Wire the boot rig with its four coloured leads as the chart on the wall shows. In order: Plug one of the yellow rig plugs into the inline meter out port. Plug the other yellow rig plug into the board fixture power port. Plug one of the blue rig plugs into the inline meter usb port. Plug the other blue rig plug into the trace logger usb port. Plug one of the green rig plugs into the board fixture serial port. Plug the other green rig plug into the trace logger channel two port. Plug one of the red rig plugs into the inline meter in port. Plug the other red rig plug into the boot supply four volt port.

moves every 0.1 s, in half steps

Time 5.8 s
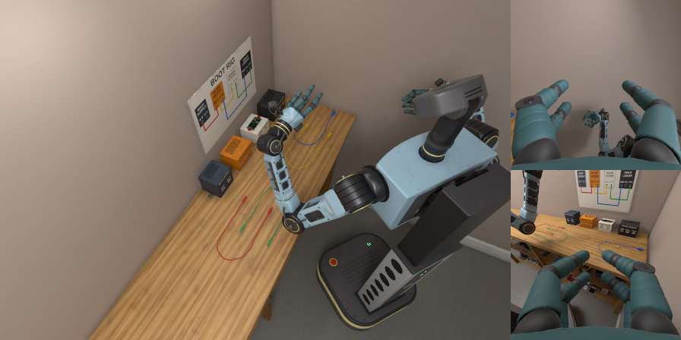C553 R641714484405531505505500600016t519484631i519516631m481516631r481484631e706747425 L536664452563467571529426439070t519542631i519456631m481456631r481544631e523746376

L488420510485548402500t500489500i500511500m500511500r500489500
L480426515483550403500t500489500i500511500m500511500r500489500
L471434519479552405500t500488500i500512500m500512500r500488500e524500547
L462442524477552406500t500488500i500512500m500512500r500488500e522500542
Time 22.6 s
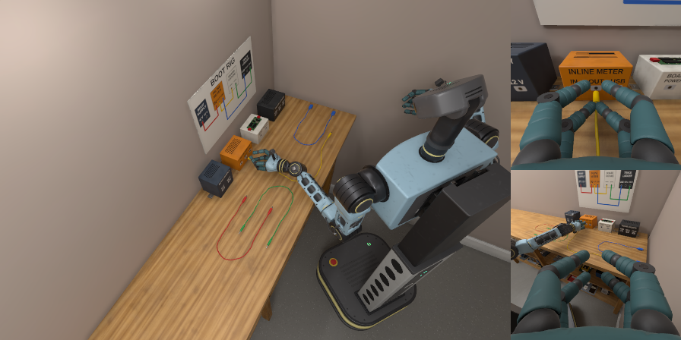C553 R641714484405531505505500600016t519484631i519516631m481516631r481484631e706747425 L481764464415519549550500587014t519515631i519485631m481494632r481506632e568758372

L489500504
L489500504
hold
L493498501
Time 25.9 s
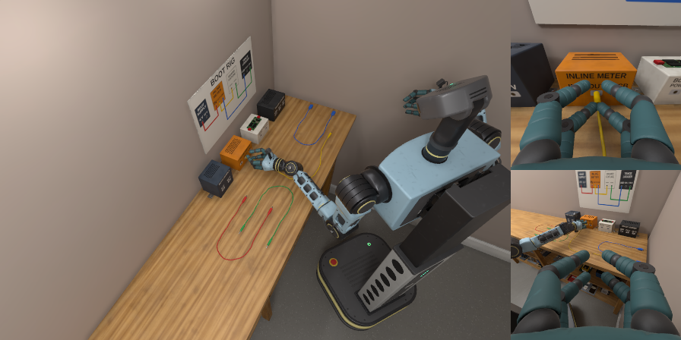C553 R642713483405531505505500600016t519484631i519516631m481516631r481484631e706747426 L477764466415520550550500586014t519515631i519485631m481496631r481508630e564758375

hold
L485502504
L494502499
L499502497
L503502495e505500494
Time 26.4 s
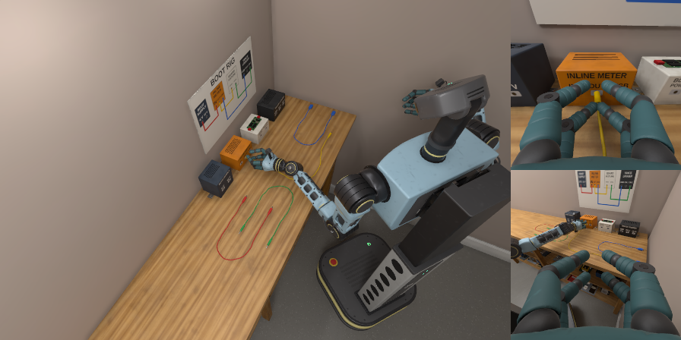C553 R641713484405531505505500600016t519484631i519516631m481516631r481484631e706747426 L477764465415519549550500587014t519515631i519485631m481496632r481509631e565758374

L503502495
hold
L502500496
Lr500494498
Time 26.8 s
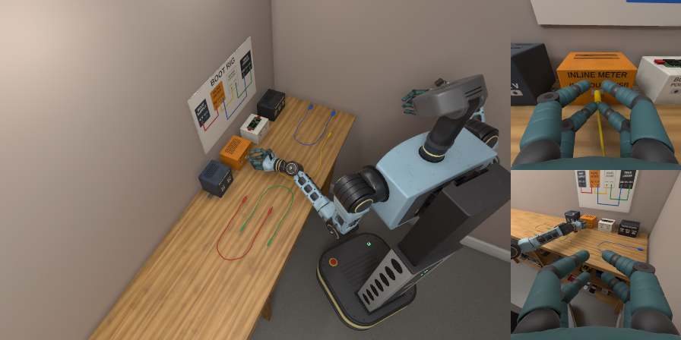C553 R641714484405531505505500600016t519484631i519516631m481516631r481484631e706747425 L478765465415518549550500587014t519515631i519485631m481496632r481509632e565758373

hold
Lt500501500i500499500m500497498r500508500
Lm500484498r500509499
L501500498m500482498r500509499
Lm500487499
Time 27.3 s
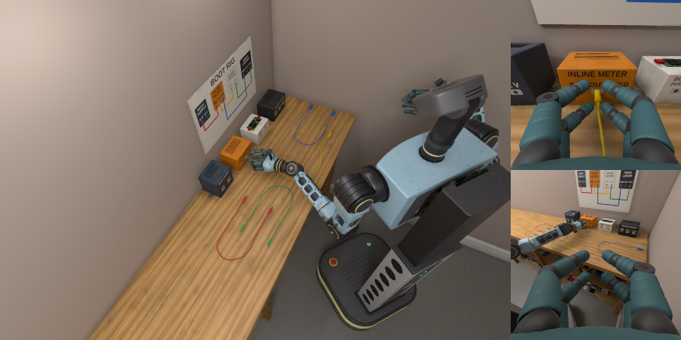C553 R641714484405531505505500600016t519484631i519516631m481516631r481484631e706747425 L478765465415518549550500587016t519516631i519484631m481486630r481516631e566758373

Lm500497500r500501500
Lm500502501r500498500
Lm500503501
hold
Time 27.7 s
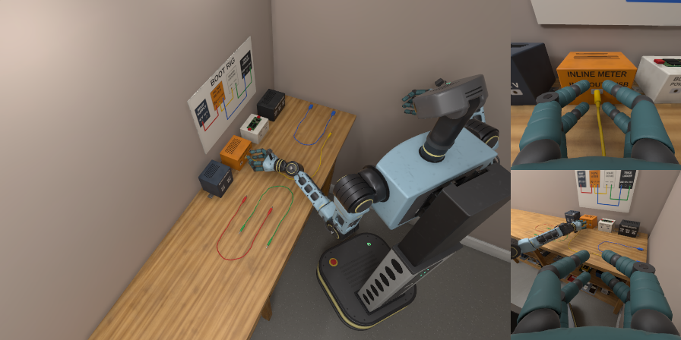C553 R641714484405531505505500600016t519484631i519516631m481516631r481484631e706747425 L478765465415519549550500587016t519516631i519484631m481483631r481517631e565758373

hold
hold
L504492495
L509486491
L516472481497504496500
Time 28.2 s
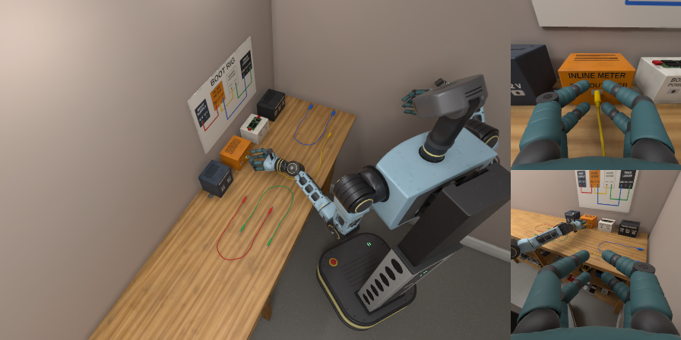C553 R641714484405531505505500600016t519484631i519516631m481516631r481484631e706747425 L479763464415519549550500587016t519516631i519484631m481484631r481516631e566758373

L519464469494508495500
L519458460489516490500
L515458456487522485500
L509460453485528481500
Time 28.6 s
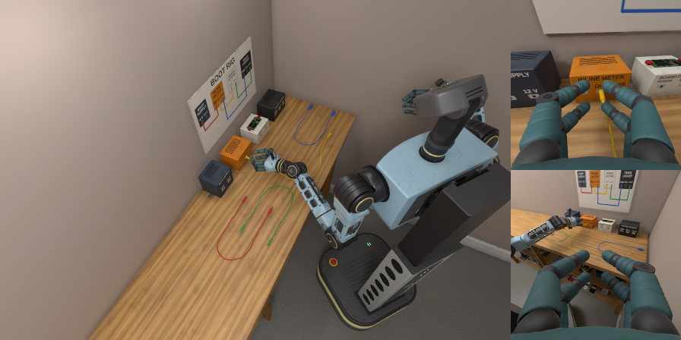C553 R641714484405531505505500600016t519484631i519516631m481516631r481484631e706747425 L482756458422528555558502581016t519516631i519484631m481484631r481516631e563759364

L505464453481530480500
L502468454480530481500e406476423
L500468453480530481500e407468430
L500470453478532481500
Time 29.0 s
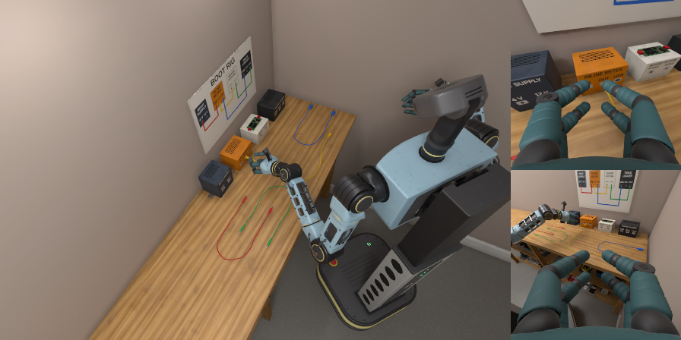C553 R641714484405531505505500600016t519484631i519516631m481516631r481484631e706747425 L483751450437543564572503569016t519516631i519484631m481484631r481516631e548755350

L499470455479532479500
L499470457481530480500
L500474460482528482500
L498478468486522487500
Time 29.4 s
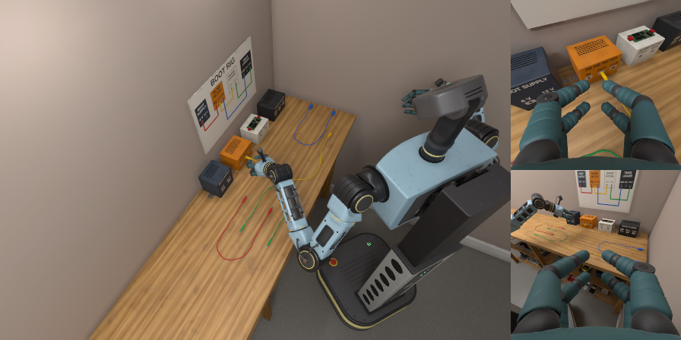C553 R641713484405531505505500600016t519484631i519516631m481516631r481484631e706747425 L483747443455558568584501554016t519516631i519484631m481484631r481516631e535748341

L498484477490516488500
L500490487
hold
hold
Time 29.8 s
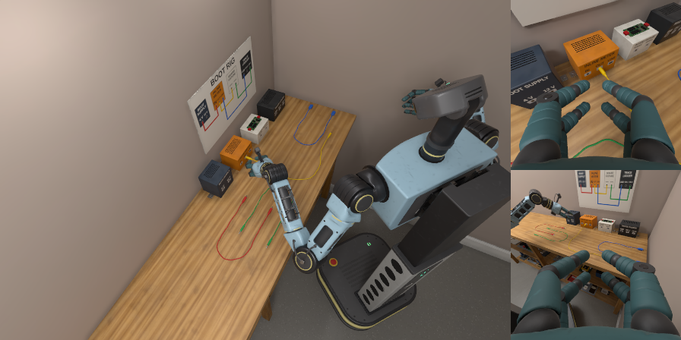C553 R641714484405531505505500600016t519484631i519516631m481516631r481484631e706747425 L484745441461562568587500550016t519516631i519484631m481484631r481516631e531745339

hold
L499498497
B500501501
B500508509
B499521524
B498535540
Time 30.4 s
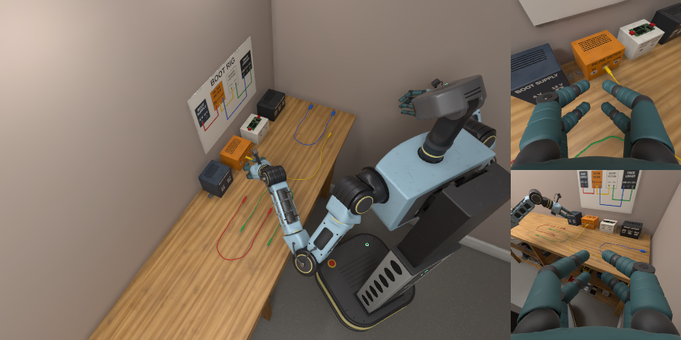C553 R635714483405530502502500600016t519484631i519516631m481516631r481484631e701747426 L479745435458561567585501553016t519516631i519484631m481484631r481516631e529745334

B497547553
B496554560
B495555562
B496551558
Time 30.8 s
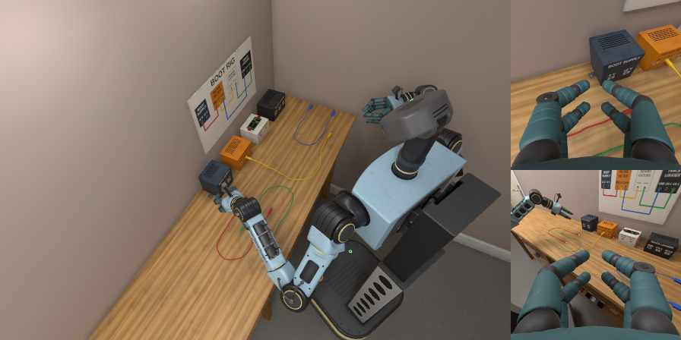C553 R595713471406531485484500599016t519484631i519516631m481516631r481484631e672747427 L450746396448562559574499567016t519516631i519484631m481484631r481516631e518745307

B497543550
B498532538
B498518522
hold
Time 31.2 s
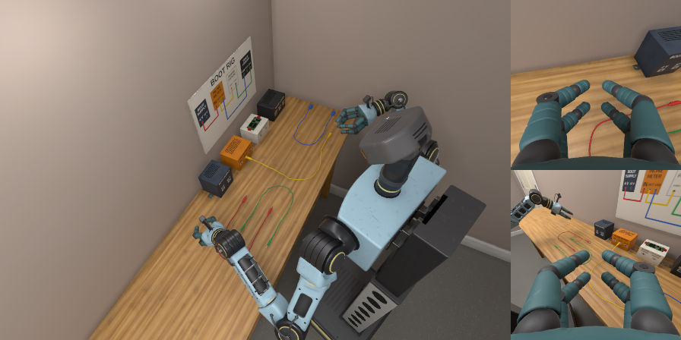C553 R571713459409531474473500596016t519484631i519516631m481516631r481484631e652747425 L436746367441562552566499575016t519516631i519484631m481484631r481516631e514745287

hold
hold
hold
hold
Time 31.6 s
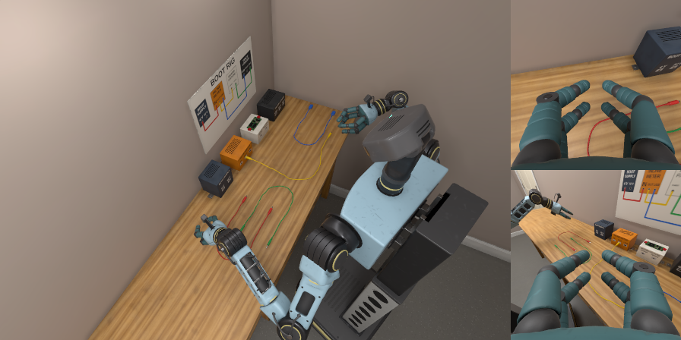C553 R573714460408531474473500596016t519484631i519516631m481516631r481484631e653747426 L437745368441561552566500575016t519516631i519484631m481484631r481516631e515745288

hold
hold
hold
hold
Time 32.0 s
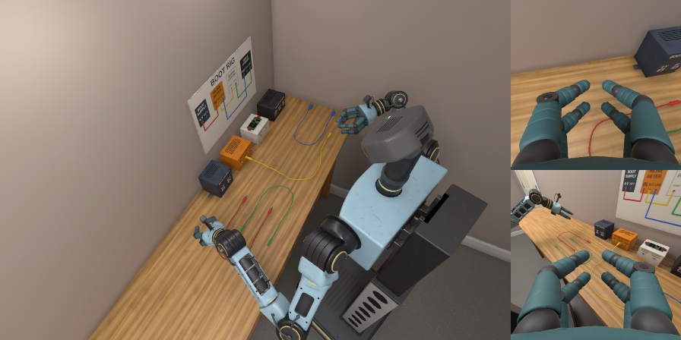C553 R572713460409531474473500596016t519484631i519516631m481516631r481484631e653747426 L437745368441562552566500575016t519516631i519484631m481484631r481516631e514745288

Re473514499
Re443528500
Re419536499
R499498499497500500500e424530500
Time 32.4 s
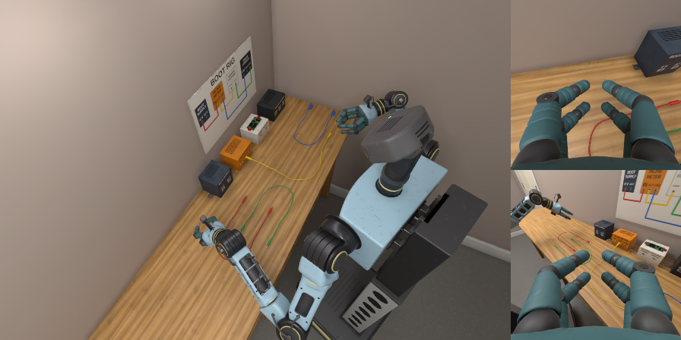C553 R572714460408531474473500596016t519484631i519516631m481516631r481484631e645751425 L437745368441562552566500575016t519516631i519484631m481484631r481516631e514745288

R493492499489502503500e456514502
R487482499475506506500
R479470499455510509500
R472458500435514512500
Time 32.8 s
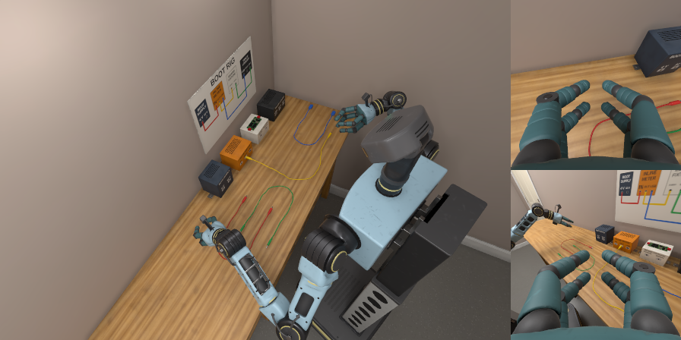C553 R570711460407524473476513596016t519484631i519516631m481516631r481484631e638753425 L437745368441562552566500575016t519516631i519484631m481484631r481516631e515745288

R465446502415514515500
R462436504401512517500
R465430507394506519500
R469430511393502520500
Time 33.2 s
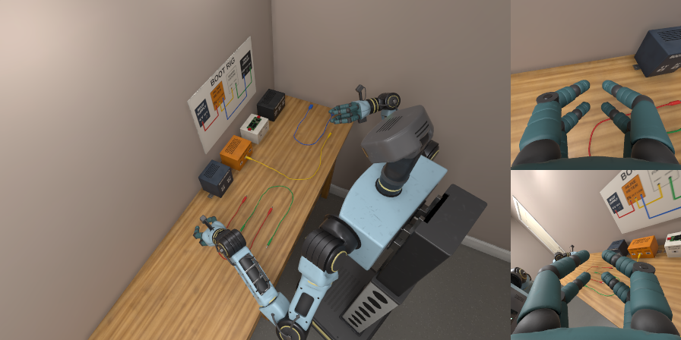C553 R563700461404500473479561576016t519484631i519516631m481516631r481484631e633754425 L437745368441562552566500575016t519516631i519484631m481484631r481516631e514745288

R475430514393496520500e460510489
R479430521391492522500e459510487
R483432526393488523500e459508487
R487434530394484525500
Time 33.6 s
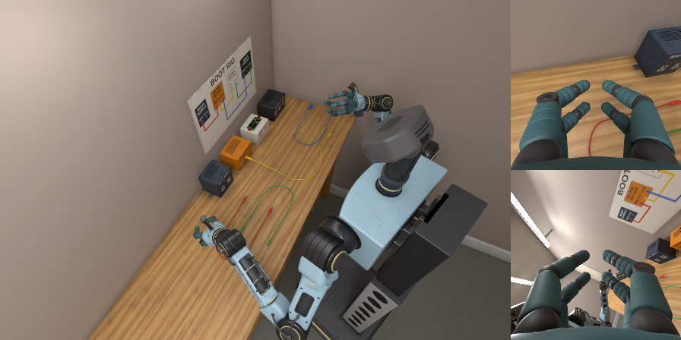C553 R558687464407471479467592521016t519484631i519516631m481516631r481484631e627756424 L437745368441562552566500575016t519516631i519484631m481484631r481516631e515745288

R492438534395480526500
R495440540395476529500
R499444547397474530500
R502450549400472533500
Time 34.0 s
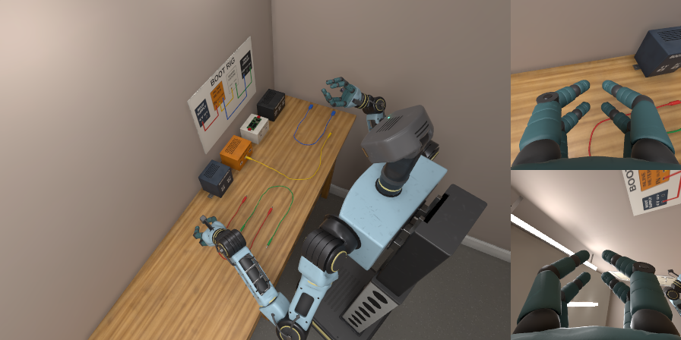C553 R557675472416447494454578458016t519484631i519516631m481516631r481484631e621757423 L437745368441562552566500575016t519516631i519484631m481484631r481516631e515745288

R506456557401470537500
R509464559403468542500e470502487
R510472564404466543500e473502490
R513480566407466546500e483502494
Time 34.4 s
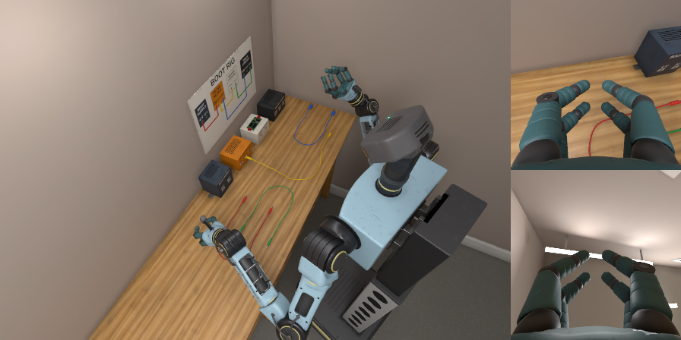C553 R558668483430431516454527415016t519484631i519516631m481516631r481484631e617757421 L437745368441562552566500575016t519516631i519484631m481484631r481516631e515745288

R515488571407466549500e497500500
R517496571411468550500
R517506565421472548500
R517510556431476547500
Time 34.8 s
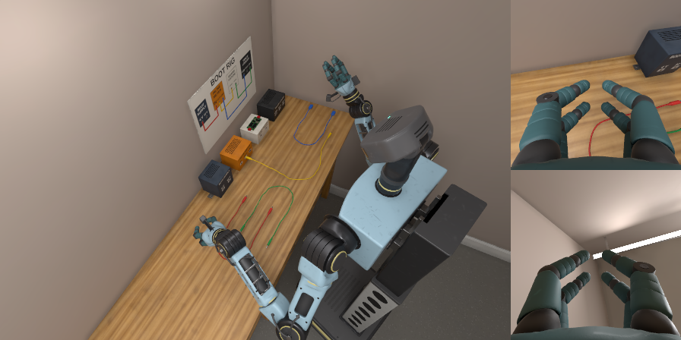C553 R560666496445428542474466409016t519484631i519516631m481516631r481484631e619757423 L437745368441561552566500575016t519516631i519484631m481484631r481516631e515745288

R516520555432478548500e618464572
R517532559427478554500
R514548565420478558500
R512560565417480564500
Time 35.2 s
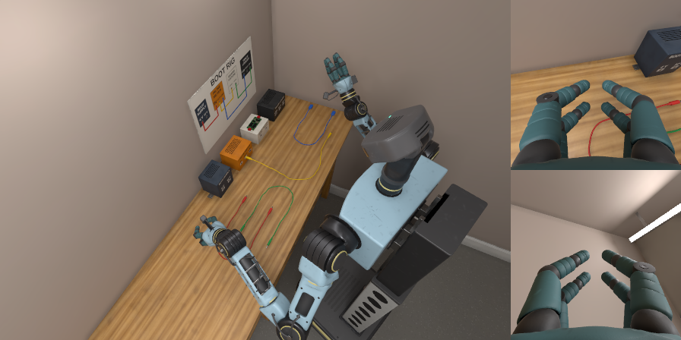C553 R564671508460436566505427432016t519484631i519516631m481516631r481484631e633752432 L437745368441561552566500575016t519516631i519484631m481484631r481516631e515745288

R509570557415482568500e450512488
R509580548418488571500e431518473
R509588540418492574500
R510596530418498574500
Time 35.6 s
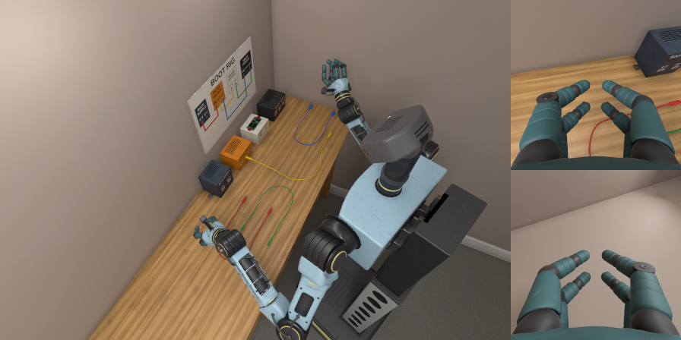C553 R565686518476463590546414476016t519484631i519516631m481516631r481484631e622755428 L437745368441562552566500575016t519516631i519484631m481484631r481516631e515745288

R507604518420504575500
R506610503421512574500e388500434
R504616487421520574500e392490433
R504620473421528571500e422488454
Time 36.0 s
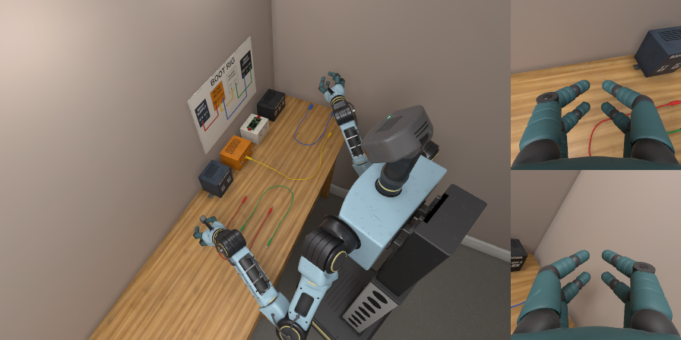C553 R567706520490502599581442510016t519484631i519516631m481516631r481484631e603756417 L437745368441562552566500575016t519516631i519484631m481484631r481516631e515745288

R505620458421536568500e453490476
R507618439423544564500e476494496
R510610425427548557500e489496506
R511596418434550547500e492496509
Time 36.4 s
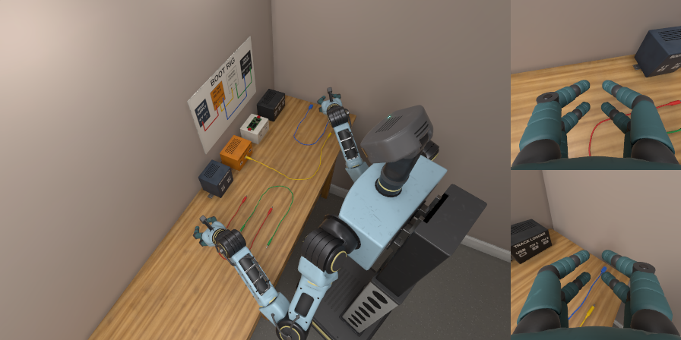C553 R567729510503546589599484505016t519484631i519516631m481516631r481484631e597754414 L437746368441562552566500575016t519516631i519484631m481484631r481516631e515745288

R511574424446546534500e489496506
R510550439461538523500e490496507
R507530459473526513500e496496510
R506514480
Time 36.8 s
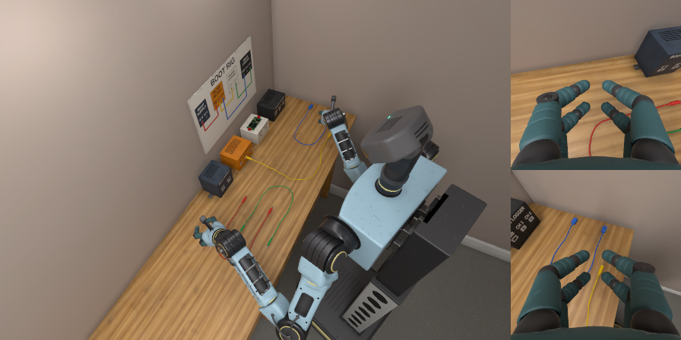C553 R569740498512569571599500483016t519484631i519516631m481516631r481484631e596754414 L437745368441561552566500575016t519516631i519484631m481484631r481516631e515745288

hold
hold
hold
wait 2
R504500501
